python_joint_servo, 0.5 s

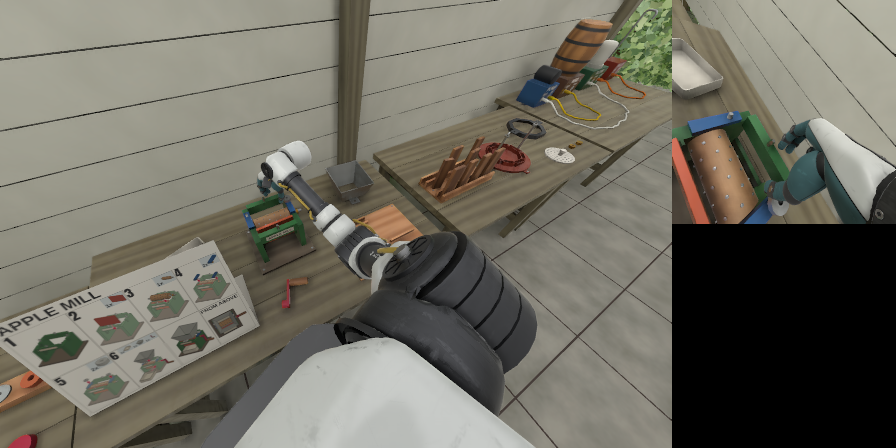R joints 27 24 85 31 -74 -11, 576 -366 927, 5 1 -100, 99 16 5, 50, tips 19 12 125, 23 76 125, 6 78 126, -10 40 66, -22 39 60. Torso joints 399. Base. Head -50 51. Camera 44 -60 1495, 39 -48 -79, -77 -64 1
arm.servo_j([0.477, 0.417, 1.492, 0.533, -1.284, -0.188])
arm.gripper.move(0.050)
arm.move_thumb(0.019, 0.012, 0.125)
arm.move_index(0.023, 0.076, 0.125)
arm.move_middle(0.006, 0.078, 0.126)
arm.move_ring(-0.010, 0.040, 0.066)
arm.move_little(-0.022, 0.039, 0.060)
torso.move(0.399)
base.move(0.000, 0.000, 0.000)
head.move(-0.880, 0.895)

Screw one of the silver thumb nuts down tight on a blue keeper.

arm.servo_j([0.428, 0.540, 1.502, 0.655, -1.247, -0.195])
arm.gripper.move(0.049)
arm.move_thumb(0.015, 0.015, 0.125)
arm.move_index(0.024, 0.079, 0.125)
arm.move_little(-0.021, 0.039, 0.060)
head.move(-0.878, 0.894)
